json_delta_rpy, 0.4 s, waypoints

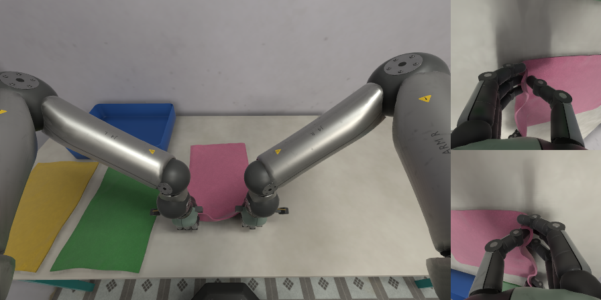R 392 -85 39, 25 0 -97, -97 -1 -25, 0, tips 0 -2 142, 23 -5 141, 0 14 148, -23 -3 142. L 391 119 39, 26 0 -97, 97 0 26, 3, tips 0 10 143, 23 -9 145, 0 -11 146, -23 -9 145. Base. Head 0 48. Camera 134 0 665, 67 0 -75, 0 -100 0

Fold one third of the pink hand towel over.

{"right": {"position": {"x": 0.1, "y": 0.1, "z": 0.0}, "thumb": {"thumb_x": 0.0, "thumb_y": 16.2, "thumb_z": -10.3}, "index": {"index_x": 0.0, "index_y": -0.3, "index_z": -0.2}, "middle": {"middle_x": 0.0, "middle_y": -19.3, "middle_z": -8.1}, "ring": {"ring_x": 0.0, "ring_y": -0.6, "ring_z": -0.6}}, "left": {"position": {"x": 0.7, "y": -1.7, "z": 0.5}, "grip": 0.00, "thumb": {"thumb_x": 0.0, "thumb_y": -6.5, "thumb_z": -2.1}, "index": {"index_x": 0.0, "index_y": 3.4, "index_z": -1.0}, "middle": {"middle_x": 0.0, "middle_y": 6.3, "middle_z": -2.0}, "ring": {"ring_x": 0.0, "ring_y": 3.5, "ring_z": -1.0}}, "base": {"forward": 0.0, "left": 0.1, "turn_left": 0.0}}
